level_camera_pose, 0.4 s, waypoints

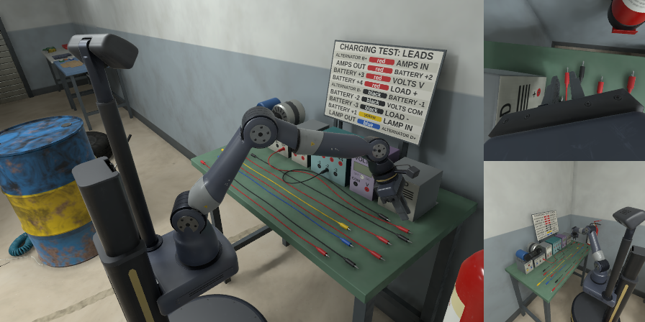R 425 655 774, 41 87 -27, -54 -1 -84, 22. Base. Camera 723, -5 48 87, 100 10 0
R606664444541587473446499416022 B500500500

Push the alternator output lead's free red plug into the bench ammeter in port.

R607668443540587472444499417022
